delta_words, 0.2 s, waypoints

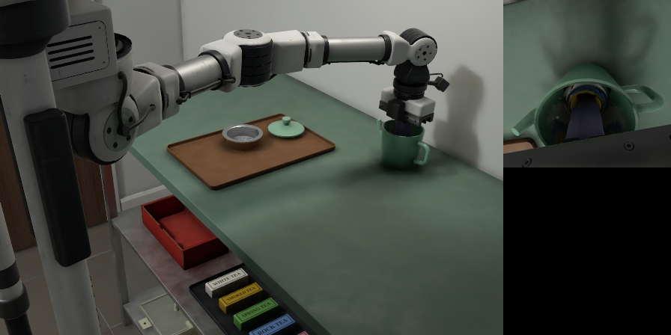R 336 582 1122, 0 100 1, 59 1 -81, 0. Base. Camera 628, 0 50 87, 100 -1 0

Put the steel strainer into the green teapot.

R up 14 open 3 B500500500
